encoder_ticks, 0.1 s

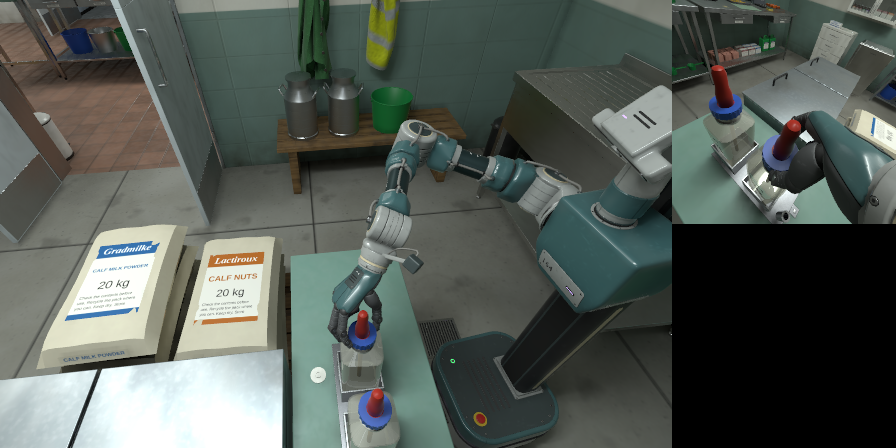R joints 106 34 -97 98 84 -51 64, 589 45 246, -9 38 -92, 97 23 1, 49, tips 14 15 124, 24 79 125, 6 79 125, -9 40 59, -21 40 54. Torso joints 596. Camera 699 354 890, -14 -69 -71, -97 22 -2
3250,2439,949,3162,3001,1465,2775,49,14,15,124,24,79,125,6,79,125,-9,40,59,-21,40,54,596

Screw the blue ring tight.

3237,2404,985,3224,2810,1294,3127,35,17,44,117,22,63,122,6,65,121,-10,40,58,-21,40,53,595
